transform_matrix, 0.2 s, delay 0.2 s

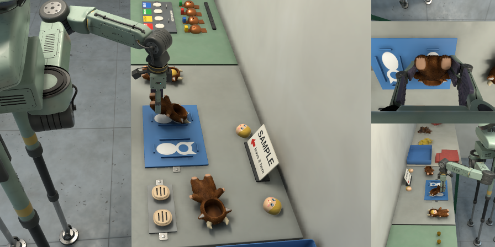R 554 144 94, 2 1 -100, 14 99 1, 70. Base. Camera 368 -729 899, 23 66 -71, 97 -24 8
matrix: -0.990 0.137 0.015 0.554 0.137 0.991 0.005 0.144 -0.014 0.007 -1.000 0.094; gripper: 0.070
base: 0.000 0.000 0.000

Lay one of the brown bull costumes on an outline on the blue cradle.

matrix: -0.991 0.137 -0.001 0.554 0.137 0.991 -0.002 0.143 0.001 -0.003 -1.000 0.086; gripper: 0.061
